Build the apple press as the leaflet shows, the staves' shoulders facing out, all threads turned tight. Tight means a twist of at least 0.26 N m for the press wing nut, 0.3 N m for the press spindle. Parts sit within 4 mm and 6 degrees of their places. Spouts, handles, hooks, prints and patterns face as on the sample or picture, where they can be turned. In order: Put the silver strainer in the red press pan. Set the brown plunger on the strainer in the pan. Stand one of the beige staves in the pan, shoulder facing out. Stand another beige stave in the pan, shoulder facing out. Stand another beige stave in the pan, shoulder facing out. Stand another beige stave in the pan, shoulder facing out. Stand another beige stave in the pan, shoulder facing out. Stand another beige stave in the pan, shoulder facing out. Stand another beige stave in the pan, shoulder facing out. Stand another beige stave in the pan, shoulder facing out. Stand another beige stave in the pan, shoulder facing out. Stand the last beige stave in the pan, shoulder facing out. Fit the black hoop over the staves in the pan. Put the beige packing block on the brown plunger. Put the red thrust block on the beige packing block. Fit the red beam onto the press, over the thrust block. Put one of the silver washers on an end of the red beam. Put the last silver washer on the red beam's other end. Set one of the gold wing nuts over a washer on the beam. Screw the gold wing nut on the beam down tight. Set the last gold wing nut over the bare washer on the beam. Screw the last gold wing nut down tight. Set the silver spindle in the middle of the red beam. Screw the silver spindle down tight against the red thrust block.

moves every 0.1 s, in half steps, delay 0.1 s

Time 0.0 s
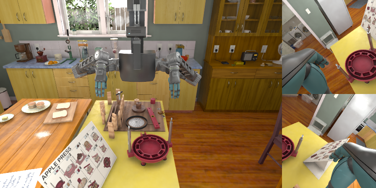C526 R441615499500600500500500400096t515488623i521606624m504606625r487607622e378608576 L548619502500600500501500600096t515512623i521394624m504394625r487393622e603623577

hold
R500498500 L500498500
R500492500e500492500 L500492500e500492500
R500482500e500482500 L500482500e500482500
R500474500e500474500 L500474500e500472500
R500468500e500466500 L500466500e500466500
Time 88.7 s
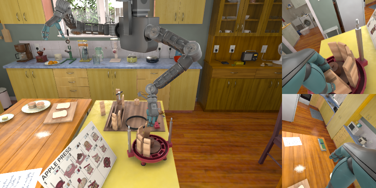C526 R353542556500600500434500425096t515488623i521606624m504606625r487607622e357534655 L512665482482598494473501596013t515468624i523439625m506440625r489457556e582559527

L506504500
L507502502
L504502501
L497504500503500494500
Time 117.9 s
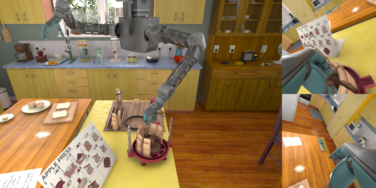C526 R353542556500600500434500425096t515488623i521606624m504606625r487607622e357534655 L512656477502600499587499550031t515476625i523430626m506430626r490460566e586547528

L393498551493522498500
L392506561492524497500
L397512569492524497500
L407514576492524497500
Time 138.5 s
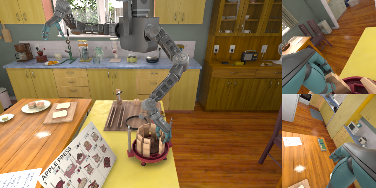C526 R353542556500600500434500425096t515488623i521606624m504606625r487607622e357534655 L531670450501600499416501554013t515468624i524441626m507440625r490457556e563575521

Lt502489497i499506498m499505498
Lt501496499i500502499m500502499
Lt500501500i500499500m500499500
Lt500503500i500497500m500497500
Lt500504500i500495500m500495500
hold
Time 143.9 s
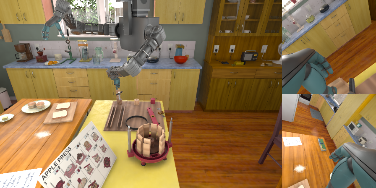C526 R353542556500600500434500425096t515488623i521606624m504606625r487607622e357534655 L442667634501600500492500400031t515476624i524430625m507430625r490460566e485590541

L503546500499502501500
L503538500
L501522501500500500500
L500510500
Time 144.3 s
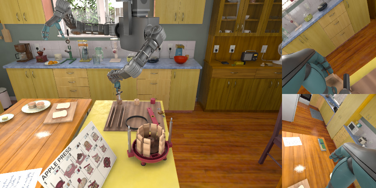C526 R353542556500600500434500425096t515488623i521606624m504606625r487607622e357534655 L443676635500600499491499400031t515476624i524430625m507430625r490460566e487593544

hold
hold
hold
L499496499
L499494499
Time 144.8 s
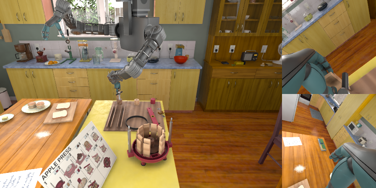C526 R353542556500600500434500425096t515488623i521606624m504606625r487607622e357534655 L443677635500600500492500400031t515476624i524430625m507430625r490460566e487594545

hold
hold
hold
Lt500494500i500505500m500505500
hold
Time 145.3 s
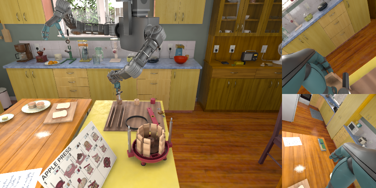C526 R353542556500600500434500425096t515488623i521606624m504606625r487607622e357534655 L443676635500600500492500400031t515476624i524430625m507430625r490460566e487594544

Lt500494500i500505500m500506500
Lt500495500i500506500m500506500
Lt500496500i500505500m500506500
Lt500496500i500506500m500506500
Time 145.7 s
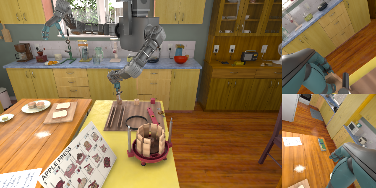C526 R353542556500600500434500425096t515488623i521606624m504606625r487607622e357534655 L443676635500600500492500400016t515469625i524437626m507438626r490460566e487594544

Lt500499499i499501499m500501499
Lt501493498i499503499m499503498r500500499
Lt501487496i499505498m499505497r500500497
Lt501484495i499507498m499507497
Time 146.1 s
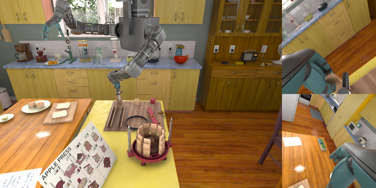C526 R353542556500600500434500425096t515488623i521606624m504606625r487607622e357534655 L443676635500600500492500400014t515469624i524439625m506439625r490460565e487594544

L500496500t501486496r500500497
L500488500t501486496r500500497
L500474500
L500454500r500500497e490476481
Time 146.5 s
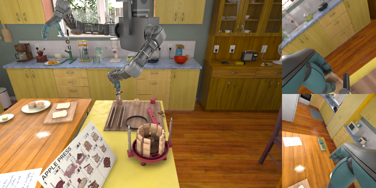C526 R353542556500600500434500425096t515488623i521606624m504606625r487607622e357534655 L443675635500600500492500400013t515467624i524439625m506440625r490460561e487593544

L499436499
L499424496500498500500r500499497
L500416497
L500414497
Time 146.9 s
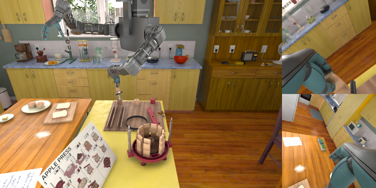C526 R353542556500600500434500425096t515488623i521606624m504606625r487607622e357534655 L443660634500600500493500400013t515467624i524439625m506440625r490459558e485588539

L500414497500498500500r500499499
L500414494e490460476
L503422480499490499500e502460470
L506434458499480499500r500499499e528462454
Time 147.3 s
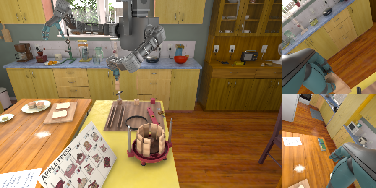C526 R353542556500600500434500425096t515488623i521606624m504606625r487607622e357534655 L443642633500600499494499400013t515467624i524439625m506440625r490458557e484580533

L512450427500466497500
L516468398501454499500
L520482380499444499500
L525486370499438499500
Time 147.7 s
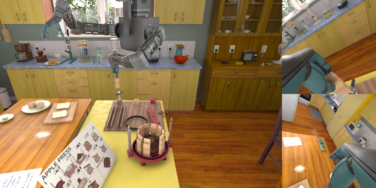C526 R353542556500600500434500425096t515488623i521606624m504606625r487607622e357534655 L446633615501600499523499403013t515467624i524439625m506440625r490457556e496572521

L528488367500436497500
L532492366500436497500
L532492366500436497500
L535492366500436497500
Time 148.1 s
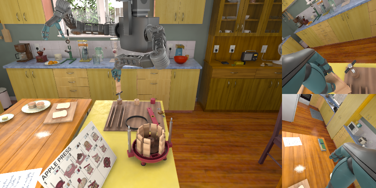C526 R353542556500600500434500425096t515488623i521606624m504606625r487607622e357534655 L452630587503600500565498424013t515467624i524439625m506440625r490457556e528566510

L536490368499436499500
L539490368499436499500e618452522
L540490369500436497500
L543492369500436497500
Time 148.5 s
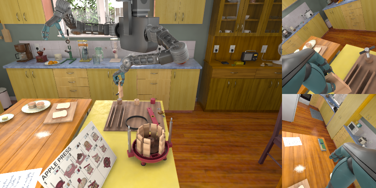C526 R353542556500600500434500425096t515488623i521606624m504606625r487607622e357534655 L460628558504600502593497463013t515467624i524439625m506440625r490457556e558558512

L546492372501436499500
L549490372501436499500
L553490374501436499500
L554490375501436499500
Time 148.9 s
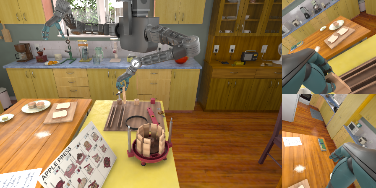C526 R353542556500600500434500425096t515488623i521606624m504606625r487607622e357534655 L470626530503600506599496510013t515467624i524439625m506440625r490457556e576549521

L556490376501436499500
L558490376501436499500
L561490376501436499500
L564490379501436499500t500487496i499507498
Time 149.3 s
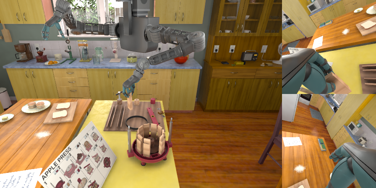C526 R353542556500600500434500425096t515488623i521606624m504606625r487607622e357534655 L482624504501600509583494555013t515467624i524439625m506440625r490457556e586544527

L565490381500436500500
L568492381500436500500
L570494382501436501500
L572496385501436501500
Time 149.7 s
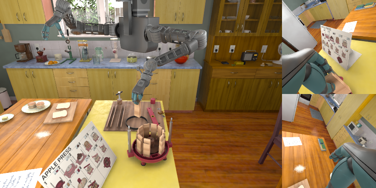C526 R353542556500600500434500425096t515488623i521606624m504606625r487607622e357534655 L496622478496599510549493587013t514467624i524439625m506439625r490457556e588541530

L575498388501436499500
L575500391501438499500
L575504394501440501500
L575514399500442503500
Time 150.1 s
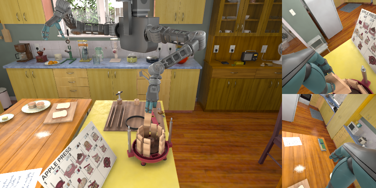C526 R353542556500600500434500425096t515488623i521606624m504606625r487607622e357534655 L512622453491599509504492600013t514467624i524439625m506439625r490457556e586542528

L565530418500452500500
L545546443499466499500e469518474
L524560471499478499500e472516480
L507570493e476516484
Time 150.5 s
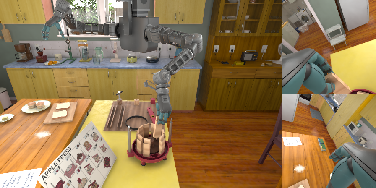C526 R353542556500600500434500425096t515488623i521606624m504606625r487607622e357534655 L524630437488599506472491596013t514467624i524439625m506439625r490457556e581546523

L500578508500498500500
L496578513
L494574514
L494568514
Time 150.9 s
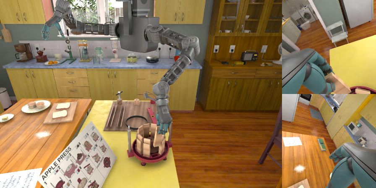C526 R353542556500600500434500425096t515488623i521606624m504606625r487607622e357534655 L524646439488599506469491595013t514467624i524439625m506439625r490457556e576550520

L497554511
L497538508
L499520504
hold
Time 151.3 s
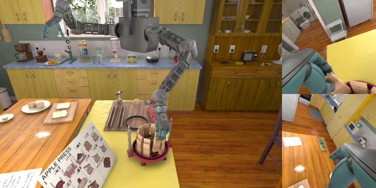C526 R353542556500600500434500425096t515488623i521606624m504606625r487607622e357534655 L523657441488599506470491595013t514467624i524439625m506439625r490457556e572555519

hold
L501500499
hold
L500500500
L499510499499500501500
L497528497497502503500
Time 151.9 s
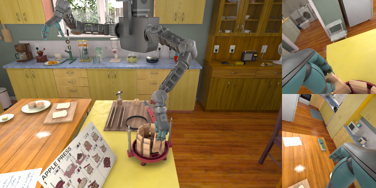C526 R353542556500600500434500425096t515488623i521606624m504606625r487607622e357534655 L523657441488599506470491595013t514467624i524439625m506439625r490457556e572555519

L497536497
L499530499
L499518499501500501500
L500512500
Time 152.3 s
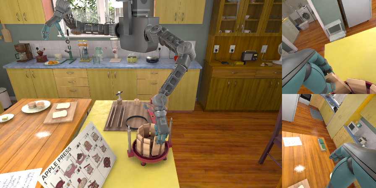C526 R353542556500600500434500425096t515488623i521606624m504606625r487607622e357534655 L523664441487599505471492595013t514467624i524439625m506439625r490457556e569558518

L500508500
L504506501t501487496i498508497
L507502502
L507502502
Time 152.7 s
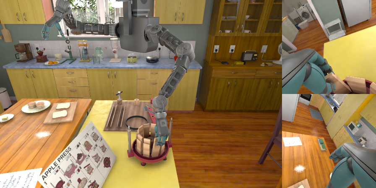C526 R353542556500600500434500425096t515488623i521606624m504606625r487607622e357534655 L523666441486599505471491595013t514467624i524440625m506440625r490457556e568559518

L503502503499500499500
L496506504497500494500
L490508504496500490500
L484512504495500489500
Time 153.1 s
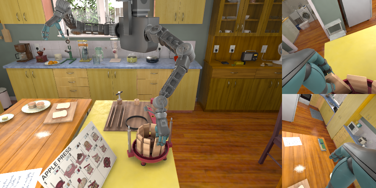C526 R353542556500600500434500425096t515488623i521606624m504606625r487607622e357534655 L524666441488599504470492595013t514468624i523440625m506440625r490457556e568560518

L484514504495500489500e478508491
L486514505495500489500
L489508503496500490500
L494506503499500496500
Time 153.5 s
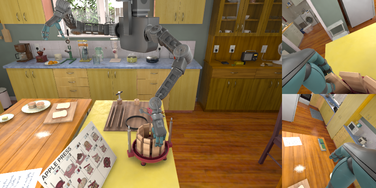C526 R353542556500600500434500425096t515488623i521606624m504606625r487607622e357534655 L521669442496600500470499595013t514468624i523440625m506440625r490457556e564562516

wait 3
Lt501493498i500504499m500503499
Lt501500500i500501500m500501500
Lt500502500i500498500m500498500
Lt500504500i500496500m500496500
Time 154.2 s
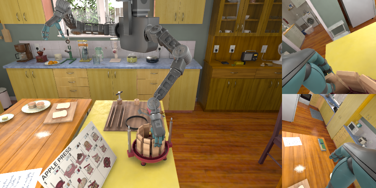C526 R353542556500600500434500425096t515488623i521606624m504606625r487607622e357534655 L520670442498600500470500595014t514469624i523439625m506439625r490457556e563562516

hold
Lt500502500m500497500r500500501
Li500499500r500502505
Lt501500500i500499500r500503506
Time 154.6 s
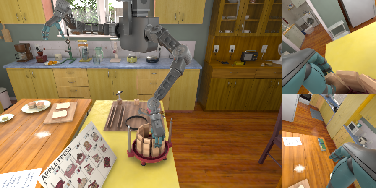C526 R353542556500600500434500425096t515488623i521606624m504606625r487607622e357534655 L520670442498600500470500595022t514472624i523436625m506435625r490457556e563563516

L500496500r500502507
L500488500r500501505
L501474499
L500460500r500500502
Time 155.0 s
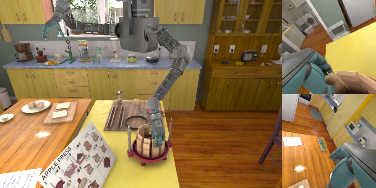C526 R353542556500600500434500425096t515488623i521606624m504606625r487607622e357534655 L520669442498600500470500595022t515472624i523435625m506435625r490460564e564562516

L503446500
L500440500
L500446500
L500462500
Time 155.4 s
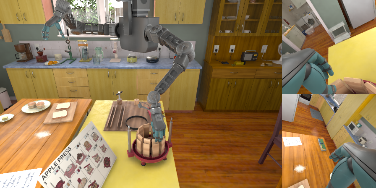C526 R353542556500600500434500425096t515488623i521606624m504606625r487607622e357534655 L520658442498600499470500595023t515472624i523435625m506435625r490460566e569557517

L500478500
hold
hold
hold
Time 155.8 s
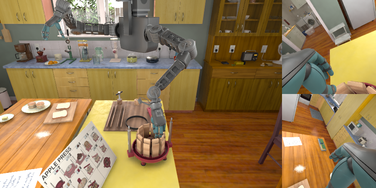C526 R353542556500600500434500425096t515488623i521606624m504606625r487607622e357534655 L520653442498600499470500595023t515472624i523435625m506435625r490460566e571555518

B500500502
B501501508
B502502516
B504503524
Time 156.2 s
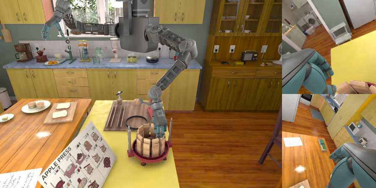C526 R355542554500600500435500424096t515488623i521606624m504606625r487607622e357534653 L523653443498600500469500595023t515472624i523435625m506435625r490460566e572555519

B505504532
B506505540
B507505548
L500500500 B509506555
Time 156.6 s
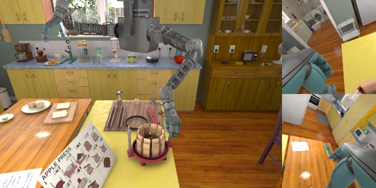C526 R364542537500600500443500418096t515488623i521606624m504606625r487607622e356534639 L543653444498600499459500591023t515472624i523435625m506435625r490460566e583555524

B510507561
B512507566
B514507571
B515507575
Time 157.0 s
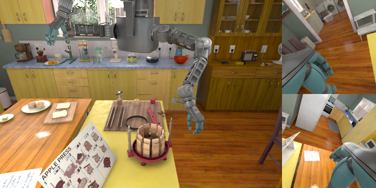C526 R384542510500600500459500409096t515488623i521606624m504606625r487607622e357534609 L577653452498600499443500582023t515472624i523435625m506435625r490460566e601555537

B516506578
B517506581
B517505583
B518504584
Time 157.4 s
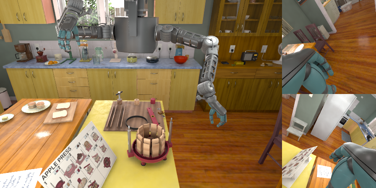C526 R415542480500600500482500402096t515488623i521606624m504606625r487607622e365534572 L616653470499600499425500566023t515472624i523435625m506435625r490460566e619555558

B518502583
B518501582
B518501580
B517499578
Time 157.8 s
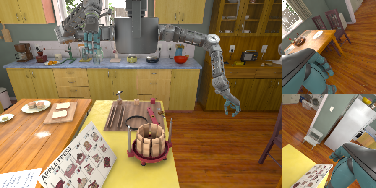C526 R451542458500600500507500400096t515488623i521606624m504606625r487607622e381534534 L649653498499600498411500545023t515472624i523435625m506435625r490460566e630555584

B516498574
B514498569
B513497564
B511497559
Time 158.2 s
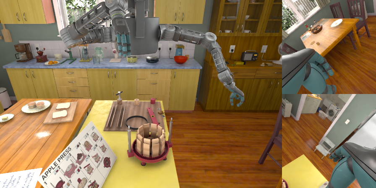C526 R486542446500600500529500404096t515488623i521606624m504606625r487607622e401534505 L670653528499600498403500525023t515472624i523435625m506435625r490460566e633555609

B510497553
B508497546
B507497538
B505497530
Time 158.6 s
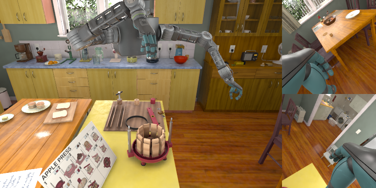C526 R510542443500600500543500410096t515488623i521606624m504606625r487607622e419534487 L680653552500600498401500510023t515472624i523435625m506435625r490460566e630555627

B504498522
B502499514
hold
hold
